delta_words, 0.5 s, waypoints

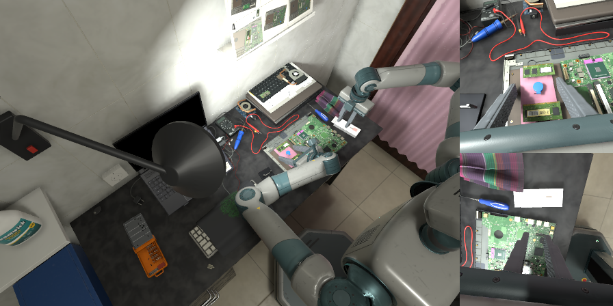R 454 998 676, 0 100 -1, 64 -1 -77, 30. L 216 1108 582, -44 70 56, 79 0 62, 80. Base. Camera 1131, -5 88 47, 100 5 0

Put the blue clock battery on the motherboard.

R left 1 tipaway 0 L left 43 up 56 near 39 tipaway 0 B500500500
